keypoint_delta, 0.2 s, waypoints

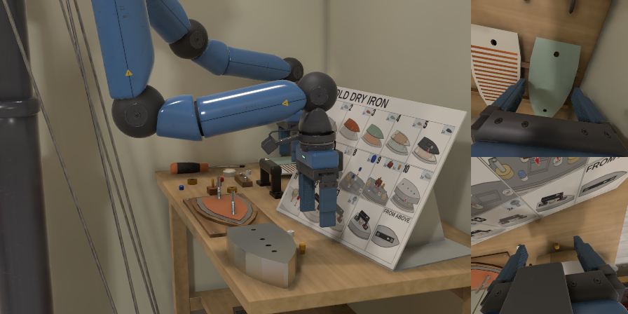R 140 423 1399, 0 100 0, 26 0 -97, 94. L 137 463 2091, 0 100 -1, -26 1 96, 91. Base. Camera 1296, -1 22 98, 100 3 0

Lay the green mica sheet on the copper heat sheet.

R500500500 L500510500501499500498499500 B501500500
